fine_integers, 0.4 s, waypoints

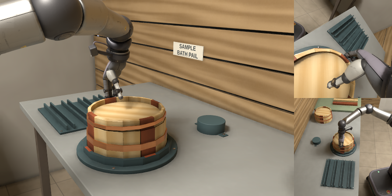R 564 -190 123, -15 -34 -93, 39 84 -37, 81, tips 13 -10 103, 17 85 105, 4 90 105, -11 90 102. Base. Camera -50 -771 380, 76 58 -29, 60 -80 0
56379,-19000,12257,-6403,-29401,5687,8060,1267,-1009,10290,1733,8539,10511,352,9048,10546,-1069,9017,10181,0,0,0

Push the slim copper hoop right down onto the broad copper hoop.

56246,-19432,11954,-6443,-29334,5692,6960,1262,-1020,10286,1752,7486,10770,264,8838,10585,-1060,9025,10212,36,13,0
